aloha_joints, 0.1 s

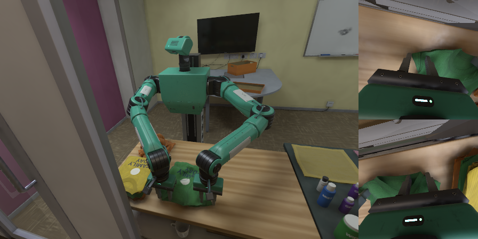R joints 92 -11 -116 34 -67 77 -138, 747 71 817, 0 1 -100, 0 -100 -1, 40. L joints 85 34 -91 70 -93 84 -143, 727 256 821, 1 0 -100, 1 -100 0, 39. Torso joints 542. Base. Camera 1183 315 1458, -83 -28 -48, -28 96 -7
[1.475, 0.595, -1.587, 1.225, -1.628, 1.464, -2.502, 0.35, 1.598, -0.185, -2.017, 0.595, -1.170, 1.342, -2.415, 0.36, 0.542, 0.000, 0.000, 0.000]

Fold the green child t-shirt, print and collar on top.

[1.475, 0.591, -1.589, 1.226, -1.631, 1.465, -2.497, 0.29, 1.595, -0.189, -2.017, 0.587, -1.170, 1.345, -2.418, 0.32, 0.542, 0.000, 0.000, 0.000]
